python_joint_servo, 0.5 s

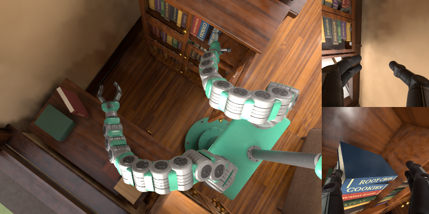R joints -11 8 -25 34 -25 11 -84, 501 -380 181, 20 -84 -51, -62 29 -73, 126, tips 0 -81 143, 12 74 147, -12 74 147. L joints 4 16 26 23 73 19 123, 797 236 214, 74 -66 -8, 66 75 -4, 59, tips 0 39 145, 12 -38 146, -12 -38 147. Camera 375 275 1336, 12 -12 -99, -77 -64 -1
right.servo_j([-0.184, 0.143, -0.430, 0.593, -0.440, 0.185, -1.463])
right.gripper.move(0.126)
right.move_thumb(0.000, -0.081, 0.143)
right.move_index(0.012, 0.074, 0.147)
right.move_middle(-0.012, 0.074, 0.147)
left.servo_j([0.074, 0.283, 0.449, 0.405, 1.279, 0.336, 2.143])
left.gripper.move(0.059)
left.move_thumb(0.000, 0.039, 0.145)
left.move_index(0.012, -0.038, 0.146)
left.move_middle(-0.012, -0.038, 0.147)

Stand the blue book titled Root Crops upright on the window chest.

right.servo_j([-0.251, 0.112, -0.325, 0.597, -0.534, 0.198, -1.637])
right.gripper.move(0.119)
right.move_thumb(0.000, -0.055, 0.151)
left.servo_j([0.053, 0.282, 0.410, 0.448, 1.273, 0.364, 2.030])
left.gripper.move(0.060)
left.move_thumb(0.000, 0.040, 0.145)
